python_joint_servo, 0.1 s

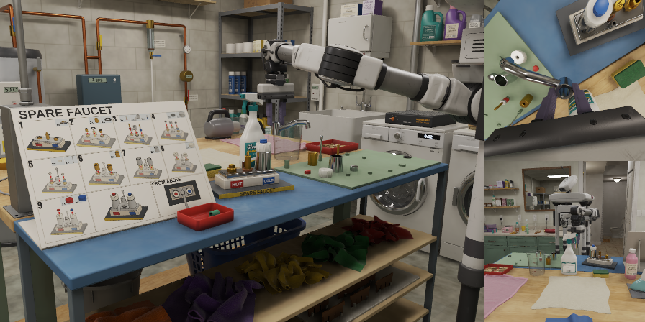R joints -66 104 86 82 75 97 -2, 761 225 1045, -2 -2 -100, 27 96 -2, 31. Torso joints 650. Base. Camera -339 1082 1208, 82 -54 -21, -55 -84 1
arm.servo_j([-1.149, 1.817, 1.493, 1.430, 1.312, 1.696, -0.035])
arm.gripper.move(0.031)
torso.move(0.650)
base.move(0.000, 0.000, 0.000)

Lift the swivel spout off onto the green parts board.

arm.servo_j([-1.074, 1.811, 1.508, 1.415, 1.306, 1.680, -0.249])
arm.gripper.move(0.001)
